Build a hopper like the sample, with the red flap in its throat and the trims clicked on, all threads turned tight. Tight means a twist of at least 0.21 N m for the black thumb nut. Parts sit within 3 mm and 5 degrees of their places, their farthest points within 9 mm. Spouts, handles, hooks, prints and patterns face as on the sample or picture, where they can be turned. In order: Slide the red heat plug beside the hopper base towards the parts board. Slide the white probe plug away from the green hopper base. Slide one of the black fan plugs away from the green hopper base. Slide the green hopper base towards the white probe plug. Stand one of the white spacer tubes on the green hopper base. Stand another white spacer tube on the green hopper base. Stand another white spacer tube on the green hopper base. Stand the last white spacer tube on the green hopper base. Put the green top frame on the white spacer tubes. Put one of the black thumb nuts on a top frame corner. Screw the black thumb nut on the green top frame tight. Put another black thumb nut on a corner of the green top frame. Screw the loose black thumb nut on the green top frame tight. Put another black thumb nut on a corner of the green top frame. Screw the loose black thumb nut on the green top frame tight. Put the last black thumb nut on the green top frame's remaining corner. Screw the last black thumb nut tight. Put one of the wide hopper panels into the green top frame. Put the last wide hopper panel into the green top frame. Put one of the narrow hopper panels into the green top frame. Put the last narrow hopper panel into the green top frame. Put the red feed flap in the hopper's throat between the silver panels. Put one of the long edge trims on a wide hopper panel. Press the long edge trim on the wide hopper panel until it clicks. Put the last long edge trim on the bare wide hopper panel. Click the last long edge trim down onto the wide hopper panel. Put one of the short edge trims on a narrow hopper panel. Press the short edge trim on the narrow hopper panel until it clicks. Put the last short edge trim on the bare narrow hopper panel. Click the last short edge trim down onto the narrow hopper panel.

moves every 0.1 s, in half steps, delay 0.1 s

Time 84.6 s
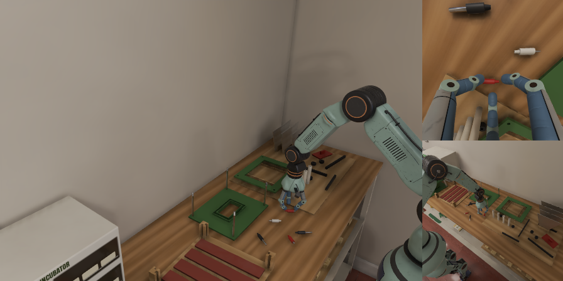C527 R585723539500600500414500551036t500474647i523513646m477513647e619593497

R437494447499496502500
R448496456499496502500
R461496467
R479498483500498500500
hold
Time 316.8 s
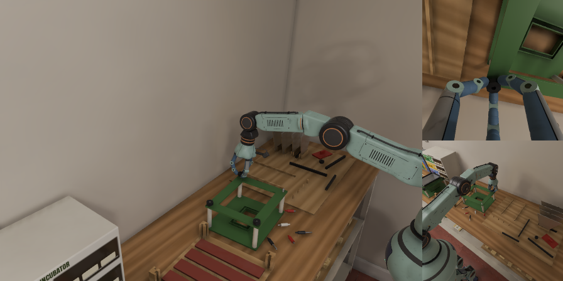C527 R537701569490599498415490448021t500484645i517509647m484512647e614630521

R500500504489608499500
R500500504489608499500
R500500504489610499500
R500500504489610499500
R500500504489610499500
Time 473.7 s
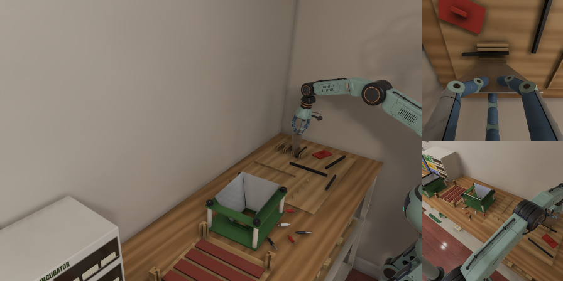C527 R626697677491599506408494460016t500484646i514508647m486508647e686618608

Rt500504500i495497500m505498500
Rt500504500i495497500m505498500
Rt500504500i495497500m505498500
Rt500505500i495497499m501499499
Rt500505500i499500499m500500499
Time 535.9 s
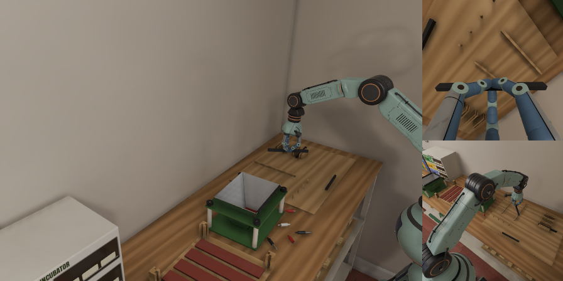C527 R594692612493600496405494531005t500490645i506501645m486507646e657601558

R432478467505438507500
R433480465506438505500
R434478466506438505500
R438478467506440505500
R446482474505448504500
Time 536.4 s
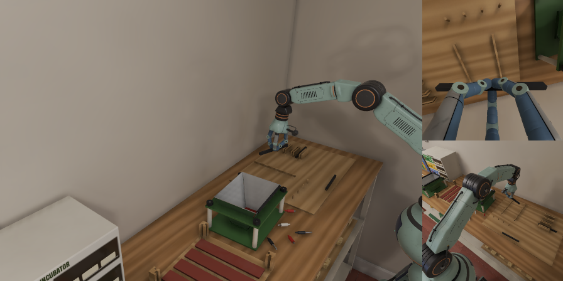C527 R576686602489599497405489472005t500490645i506501646m486507646e650606554

R457488479505460504500
R473494487504476502500
hold
R498498499
hold
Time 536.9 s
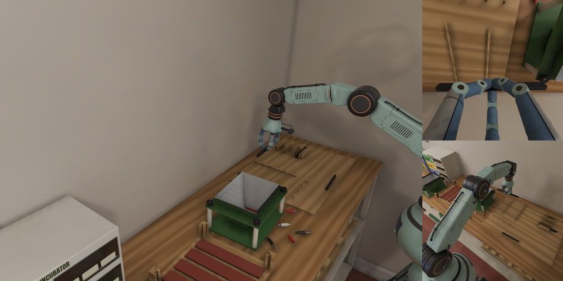C527 R569684599489599497412488453005t500490645i506501646m486507646e647609552

hold
Ri485498493 B500501500
B500504500
B500508500
Ri487494491m515492492 B500513500
B500516500
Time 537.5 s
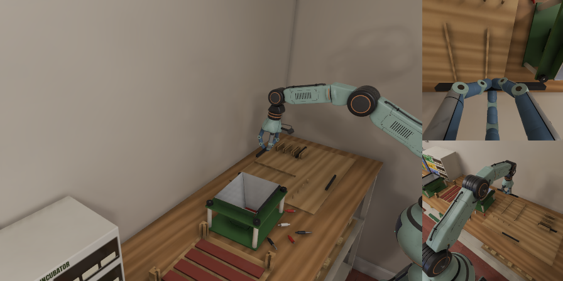C527 R568684598488599497412488454005t500490645i506502646m486507646e645609550

B500520500
B500523500
B500526500
Rt500507496i487496492 B500530500
B500532500
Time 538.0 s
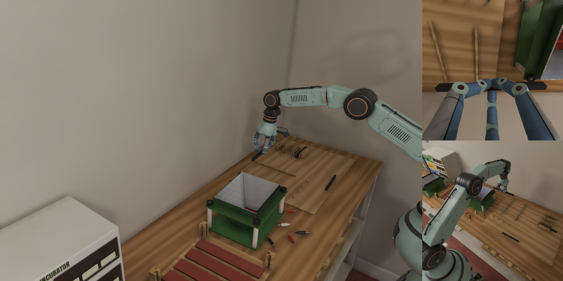C527 R560684588488599497412488454005t500490645i506501645m486507646e637609539

B500534500
B500535500
B500536500
B500537500
B500538500
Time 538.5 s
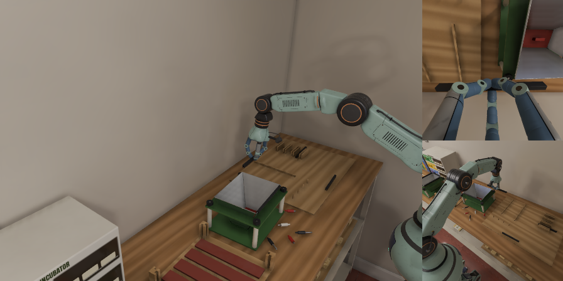C527 R549684572488599497412488454005t500490645i506501645m486507646e625609524

B500538500
B500537500
B500535500
B500534500
B500532500
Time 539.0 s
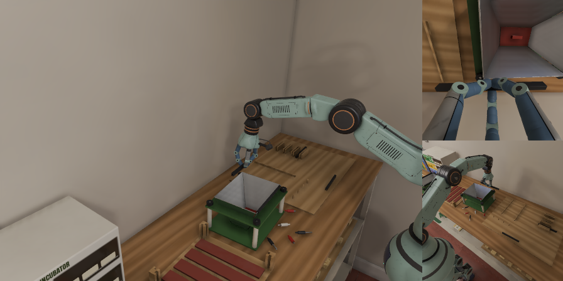C527 R536684556489599497412488454005t500490645i506501645m486507646e613609507

B500530500
B500527501
B500524501
B500521500
Ri487497493 B500518499
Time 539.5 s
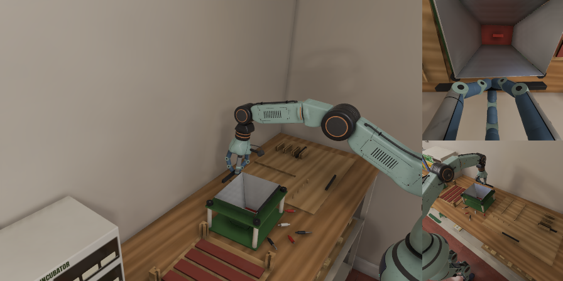C527 R527684543489599497412488453005t500490645i506501645m486507646e604609496

B500513500
B500509500
hold
hold
hold
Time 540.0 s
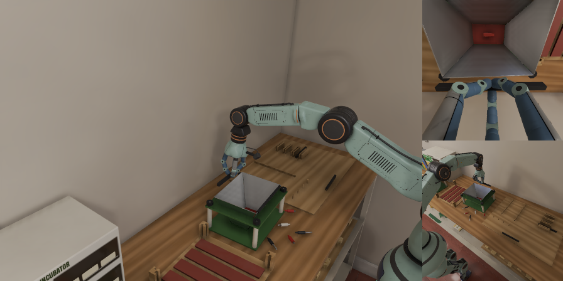C527 R524684539489599497412489454005t500490645i506501646m486507646e602609493

hold
hold
hold
hold
hold
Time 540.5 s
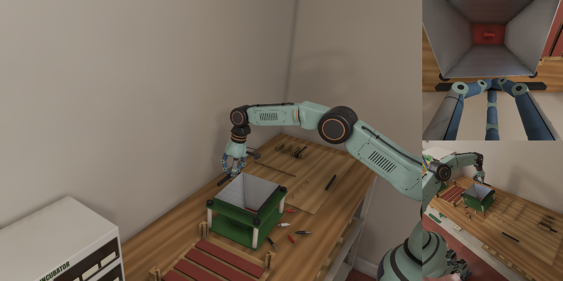C527 R524684540488599497412488454005t500490645i506501646m486507646e602609493

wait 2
R498514499
R499528497
R497530496501502498500
R498524499
R500520500
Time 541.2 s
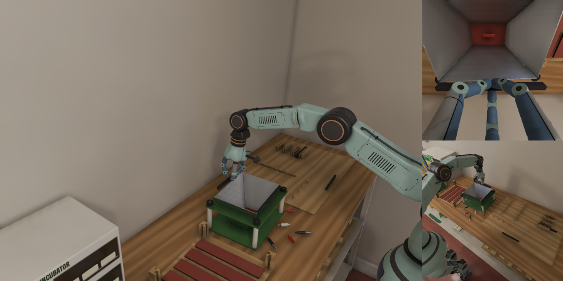C527 R524689539489599497412489454005t500490645i506501646m486507646e601611493

R500516500
R500510500
hold
R499502502
R497504501
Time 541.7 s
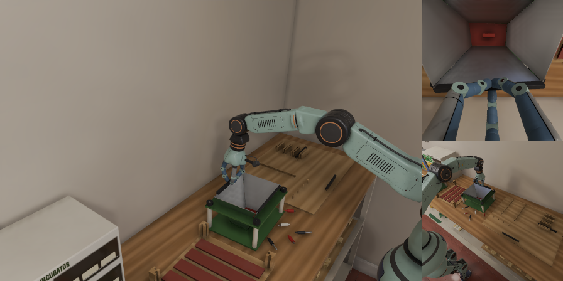C527 R524692539489599498412489454005t500490645i506501646m486507646e600612493

R497506501
R497504501
R496502503
R496504503
R496504503
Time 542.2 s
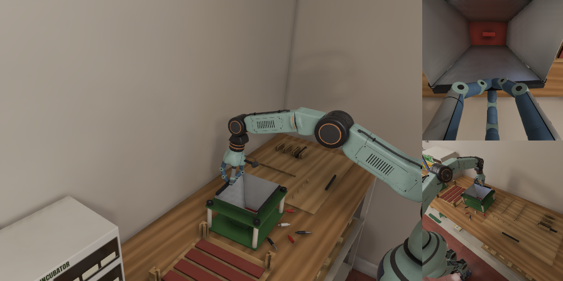C527 R523693540489599498412489454005t500490645i506501646m486507646e600614493

Ri487495492
hold
hold
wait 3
R497502501499500497500t500505498i489496494m513494494
R496502503498500495500t500504498i491497495m511495495
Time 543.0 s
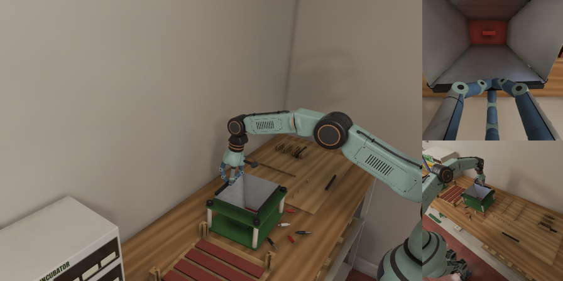C527 R523694540489599498412489454005t500490645i506501646m486507646e599615494

R496504503496500494500t500503499i492498496m510496496
R496504503494500495500t500503499m509496496
R496506503495500496500t500502499i493499497
R497506501497500496500m508497497
R498506499
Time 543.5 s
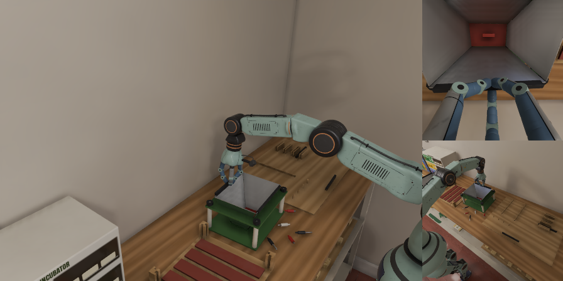C527 R522694540495600494411493455007t500489645i507501646m485507647e597624495

R500508500t500502499i494500497
Rt500501500i495501498m507497497
hold
hold
hold
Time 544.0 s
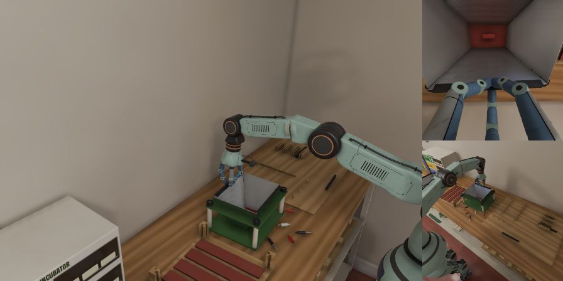C527 R522695540495600493411493455008t500489645i507500646m484508648e597624495

Rm508497496
Rt500502499i494500498m509496496
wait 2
Rt500501499i495501498m508497496
Rt500497500i501504499m505499497
Rt500494501i507508500m501501498
Rt500493501i508508501m500501499
Rt500494502i508508502
Rm500501500
R499492502t500499500i502502500
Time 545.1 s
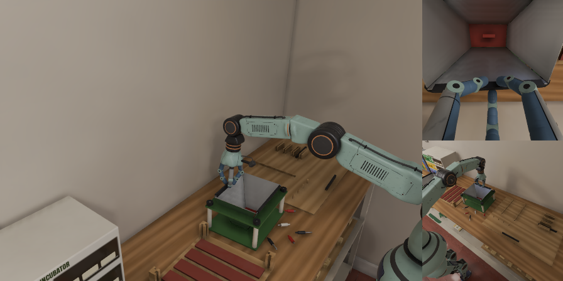C527 R522695540495600494411493455021t500481647i516509647m484509647e597624495

R497480501
R496470503504500502500i499499500
R493464505510500503500
R492464507512500503500
R491468509513500504500
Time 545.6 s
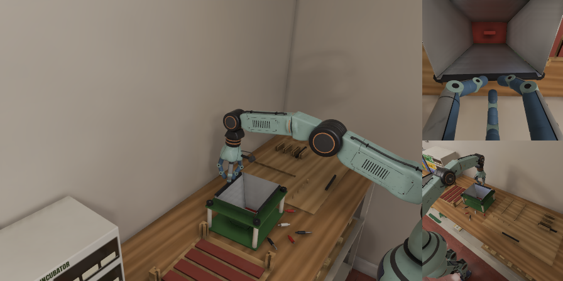C527 R521687541493600499411494454021t500481646i516509647m484510647e597620494

R495478506512500503500
hold
hold
hold
hold
hold
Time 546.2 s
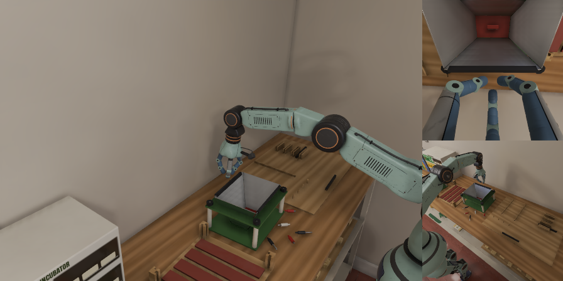C527 R520684542492600504411495454021t500481646i516509647m484510647e598616492

Rt500504500i496498500m504497500
hold
Rt500504500i496497500m504497500
Rt500504500i495497500m505497500
Rt500504500m505497500
Rt500504500i495497500m505497500
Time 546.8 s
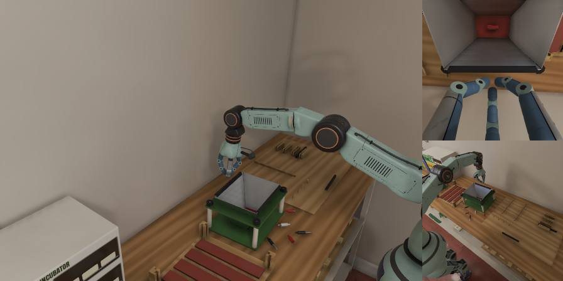C527 R520684542492600504411495454007t500488646i510505647m490505647e598616492

Rt500504501i495497500m505497500
Rt500504500i495497499m505497499
Rt500505500i496498499m504498499
Rt500504498i495498497m505498497
Rt500505497i493496496m507496496
hold
R499506502i493496497
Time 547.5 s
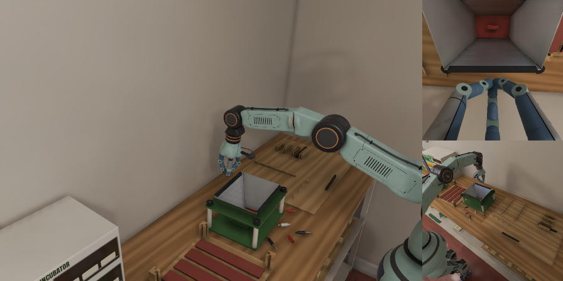C527 R520684542492600504411495454000t500492647i506503647m494503647e598616492

R499520502
R499528502499500502500
R500528500
R501524498
R504518497t500505498
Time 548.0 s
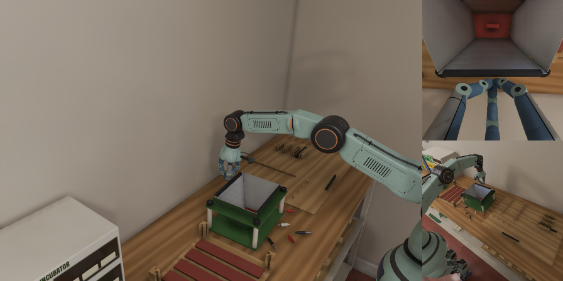C527 R520690543491600504411494454000t500492647i506503648m493503647e598617493

R504514497
R505514498i494497496
R504516495t500506497i491495495m510495495
R504518495t500510495i485491491m515491491
R504520495t500513493i482488487m519489487
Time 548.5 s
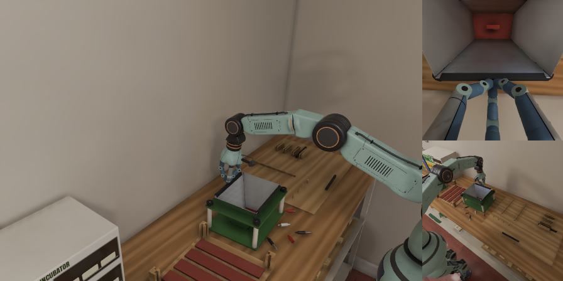C527 R521692542490599505411493454000t500494646i505504647m494504648e598615493

hold
R502516496
R499508497
R496494500
R492480503
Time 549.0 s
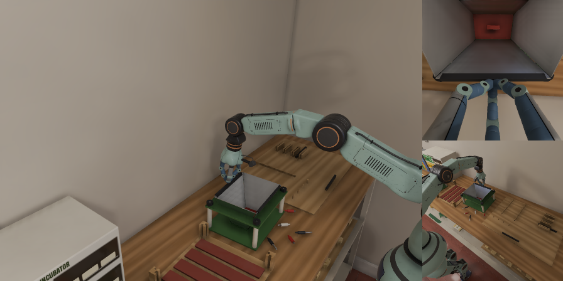C527 R521692542491600504411494454000t500494646i505503647m494503647e598616493

R494466504
R497460501
R500468500
hold
hold
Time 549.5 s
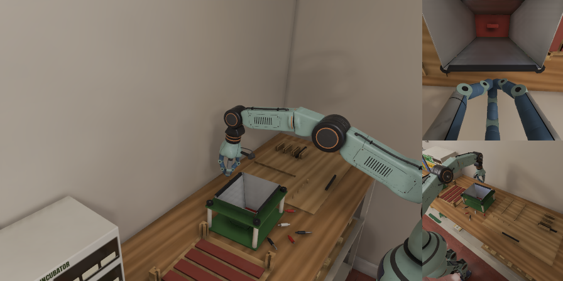C527 R520684543491599504411494454000t500494646i505503647m494503647e598616493

hold
Rt500507496i489493493m512494493
Rt500502499i495497497m506497497
Rm505497497
Rt500503498
hold
R503488499t500502498i496498497m504498497
R505470498t500495500i504502499m496502499
R525464503t500487500i512507499m488507499
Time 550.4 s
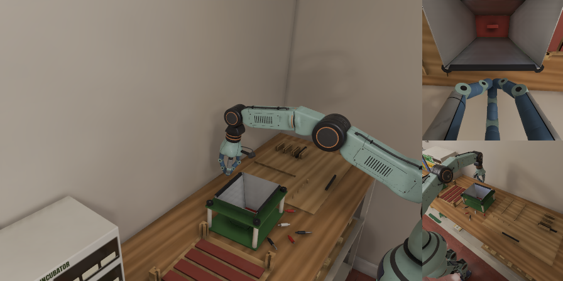C527 R520681542491599504411494454001t500491646i507504647m492503647e599615492

R556474517t500485500i514508500m486508500
R582492529499500497500t500490500
R592516534m495503500
R593530537
R595532538499502497500
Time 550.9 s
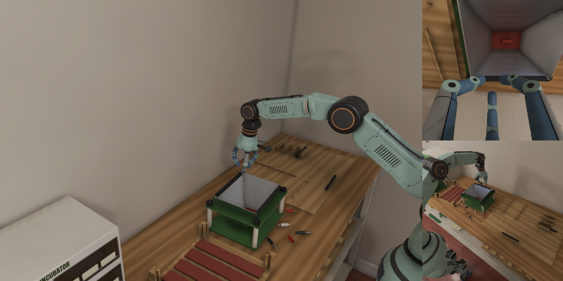C527 R541682550492600504411494454031t500476646i520512647m479511646e611598494

R597532539m501501500
R595532538499500497500
R595532538499500497500i499500500
R597532539499500497500t500501500
R595532538499500497500
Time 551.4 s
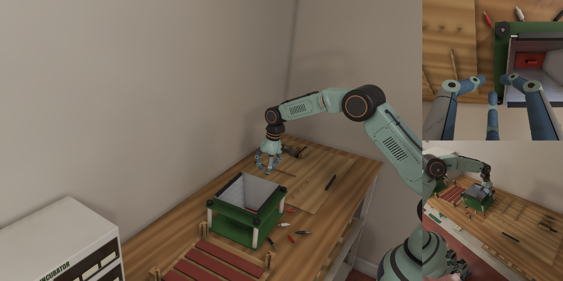C527 R568690560493600503411495455030t500477646i520512647m480512646e622592499

R597532539499502497500
R597532539499502497500
R597532539500500496500
R593532537500500496500
R593532537
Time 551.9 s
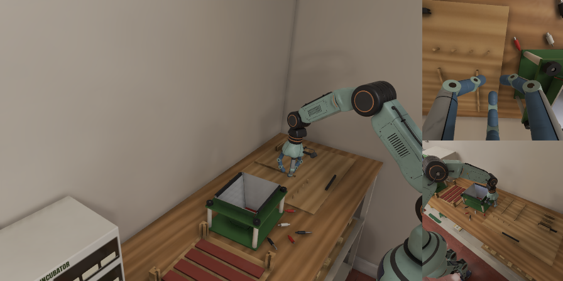C527 R592699570495600502411497455030t500477646i520512647m480512646e631591504

R594532539499500497500
R595534538497500496500
R595534538
R595532538499502497500
R595532538
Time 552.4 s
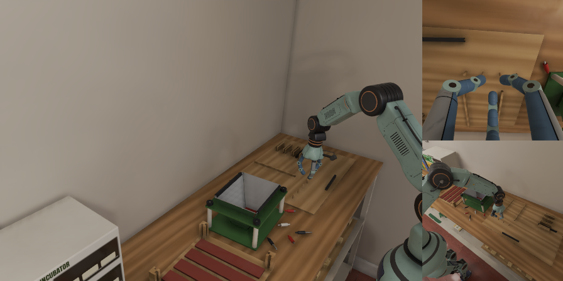C527 R620709582497600500410497456030t500477646i520512647m480512646e643595515

R595532538
R593532537499500497500
R592530536500500496500
R576526531
R557520524
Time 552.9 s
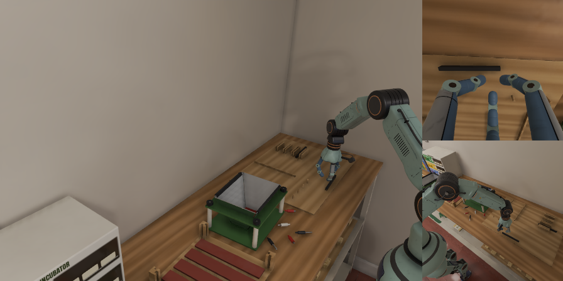C527 R645717592499600500410499456030t500477646i520512647m480512646e654603523

R535512515
R513504504
hold
hold
hold
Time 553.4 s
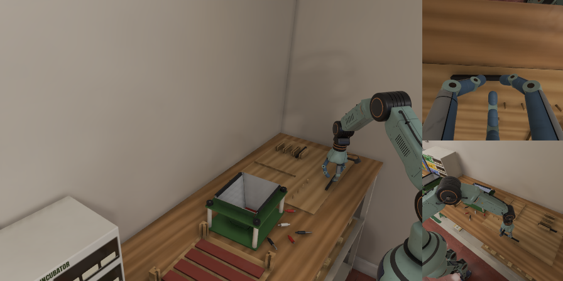C527 R649718593499600500410499456030t500477646i520512647m480512646e657604524

hold
R497514505498502499500
R495526506
R496532505
R498530504
R500532500
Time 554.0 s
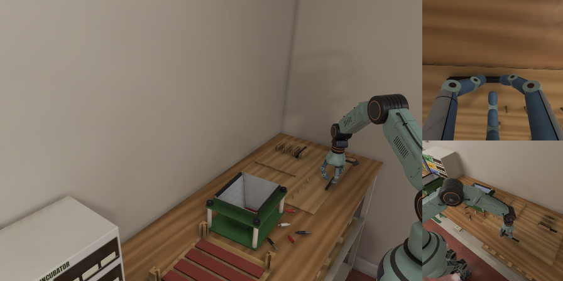C527 R649724595499600499410499457030t500477646i520512647m480512646e656609527

R500528500
R500518500
hold
hold
hold
hold
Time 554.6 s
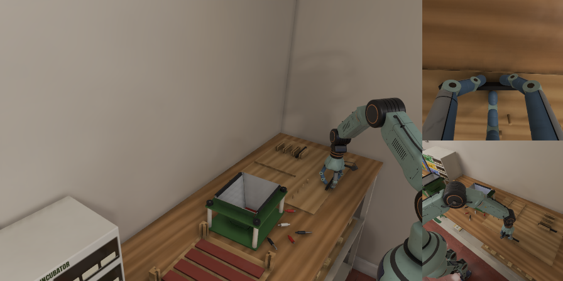C527 R649729595499600499410499457030t500477646i520512647m480512646e656612528

Rt500504500i496497500m504497500
hold
Rt500504500i496497500m504497500
Rt500504500i495497500m504498500
Rt500504500i495497500m504498500
Rt500504500i495497500m504498500
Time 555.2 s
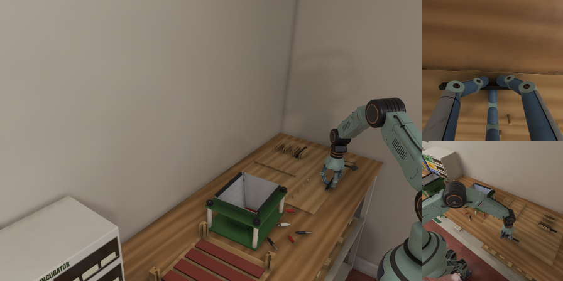C527 R649728595499600499410499457016t500484646i514508647m486508647e656612528

Rt500504500i495497500m501500500
Rt500499500i494497499
Rt500499500i494497499m500500499
Ri493497499
Rt500504499i495498497m506497498
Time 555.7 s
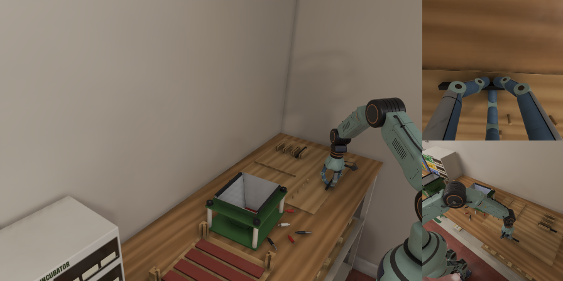C527 R649728595499600499410499457012t500485647i509504648m484508647e656612528

Rt500509496i490495493m512494494
Rt500512494i485492489m518491490
Rt500511495i484493490m518491490
R500490500
R500474500t500508496
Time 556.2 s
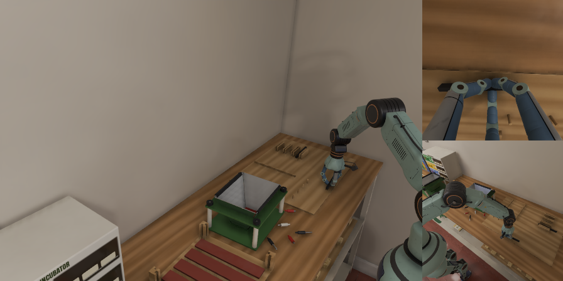C527 R649728595499600499410499457005t500490645i506501645m486507646e656611528

R498462499
R497458496m517490490
R489458486498494499500i485495491
R474464467498486499500
R457466448499478497500
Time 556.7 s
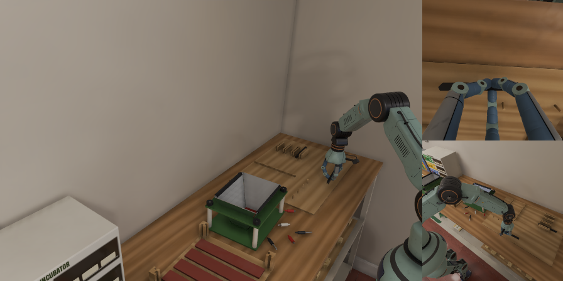C527 R646717591500600499412499452005t500490645i506501645m486507646e655603523

R442464432499472497500
R436464422498468499500
R433464418498466499500
R434462421498466499500
R433462418496466498500i485496491
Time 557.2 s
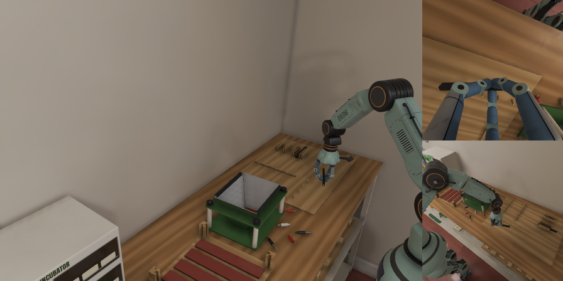C527 R629707570502600499430501428005t500490645i506501645m486507646e646587508

R434462421496466500500
R433464423497466501500
R430464425498466499500
R426464428496466498500
R423462429496466500500
